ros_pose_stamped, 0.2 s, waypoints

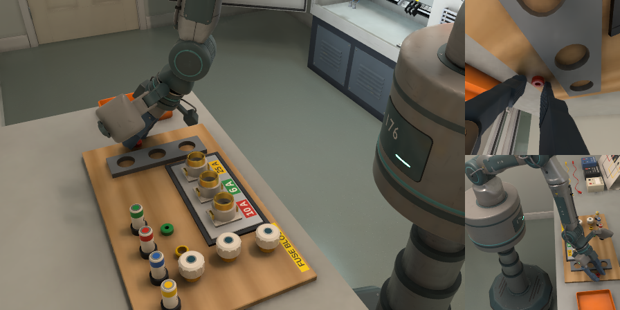R 632 -226 30, 55 -20 -81, 50 86 13, 30. Camera 569 567 566, -15 -79 -60, -98 19 0
pose: {position: {x: 0.6321, y: -0.2260, z: 0.0305}, orientation: {x: 0.266, y: 0.914, z: -0.019, w: 0.307}}
gripper: {position: 0.0297}

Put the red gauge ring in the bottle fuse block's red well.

pose: {position: {x: 0.6322, y: -0.2256, z: 0.0299}, orientation: {x: 0.266, y: 0.914, z: -0.019, w: 0.307}}
gripper: {position: 0.0167}
